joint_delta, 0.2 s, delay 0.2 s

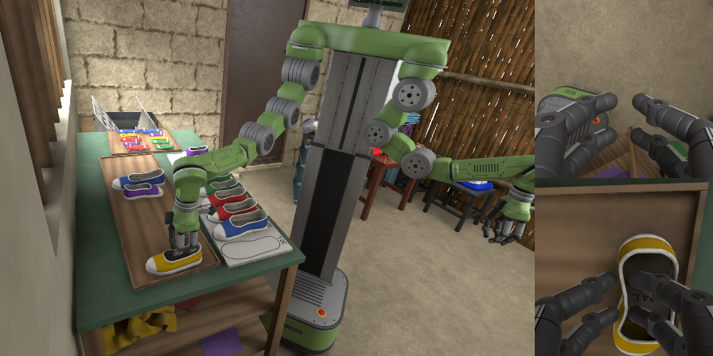R joints 10 36 21 36 137 112 79, 637 -319 829, -1 -10 -99, 59 81 -9, 9, tips 19 -12 146, 18 13 146, -18 12 147, -18 -12 146. L joints 72 -24 80 59 114 154 -122, 200 564 930, 0 0 -100, 96 27 0, 12, tips 18 15 147, 18 -14 147, -18 -14 147, -18 14 147. Torso joints 715. Base. Camera 1200 86 1420, -85 -27 -44, -36 92 13

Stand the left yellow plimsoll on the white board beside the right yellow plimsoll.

R500502493499505490505491t500502500i500495500m500492500r500506500 L500500500500500500500501i500500500m500500500r500500500
